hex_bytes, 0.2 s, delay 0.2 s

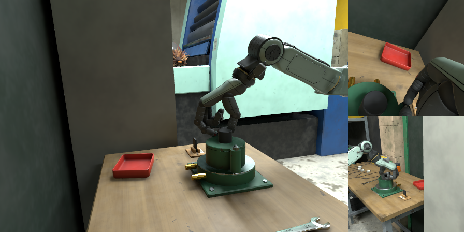R 107 199 633, -4 99 -9, -94 0 34, 0, tips 22 41 128, 24 68 131, 8 52 86, -13 48 76. Camera 1110, -1 21 98, 100 5 0

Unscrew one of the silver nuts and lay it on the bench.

8078068028577FC4C4FF48008008008008008008008017DF8008077DD
